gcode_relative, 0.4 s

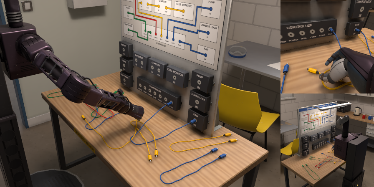R 460 -358 852, 34 55 -76, 79 -60 -8, 15, tips 13 20 105, 13 59 105, 5 36 62, -8 34 56, -18 33 50. Base. Camera -244 -1316 1568, 54 71 -45, 80 -60 0

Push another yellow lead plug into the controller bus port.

G91 G1 X14.2 Y17.6 Z-13.2 A-1.7 B-2.4 C0.1 S15.5
